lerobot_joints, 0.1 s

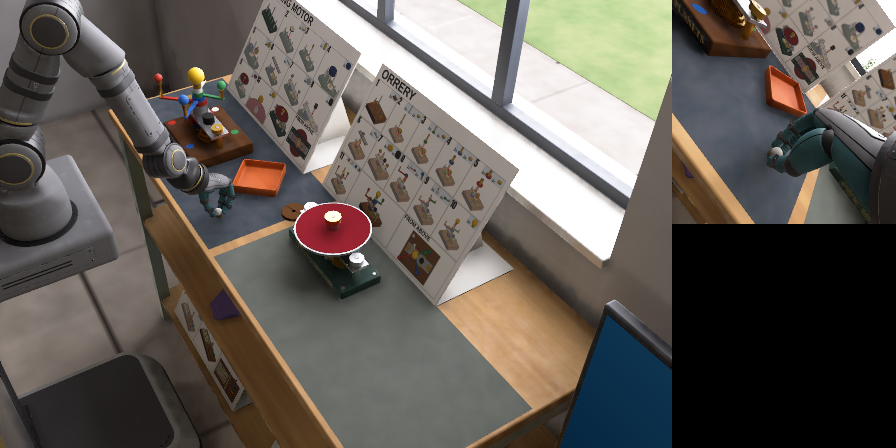R joints 13 20 -8 141 122 26 -150, 398 -58 28, 0 0 -100, 98 20 0, 9, tips 13 26 105, 20 48 106, 5 48 106. Torso joints 524. Base. Camera 2 -1208 1043, 38 64 -66, 86 -51 0
{"j1.pos": 13.2, "j2.pos": 20.4, "j3.pos": -8.1, "j4.pos": 141.1, "j5.pos": 122.2, "j6.pos": 25.5, "j7.pos": -150.1, "grip.pos": 11, "thumb_x.pos": 13.0, "thumb_y.pos": 26.1, "thumb_z.pos": 104.7, "index_x.pos": 19.7, "index_y.pos": 48.1, "index_z.pos": 105.7, "middle_x.pos": 5.1, "middle_y.pos": 47.6, "middle_z.pos": 105.9, "t1.pos": 523.9, "forward.pos": 0.0, "left.pos": 0.0, "turn_left.pos": 0.0}

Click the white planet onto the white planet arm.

{"j1.pos": 9.2, "j2.pos": 9.0, "j3.pos": -3.4, "j4.pos": 142.9, "j5.pos": 122.4, "j6.pos": 13.8, "j7.pos": -137.8, "grip.pos": 0, "thumb_x.pos": 13.0, "thumb_y.pos": 33.2, "thumb_z.pos": 102.8, "index_x.pos": 19.0, "index_y.pos": 44.7, "index_z.pos": 104.6, "middle_x.pos": 5.5, "middle_y.pos": 43.4, "middle_z.pos": 104.2, "t1.pos": 524.0, "forward.pos": -0.1, "left.pos": 0.2, "turn_left.pos": 0.0}
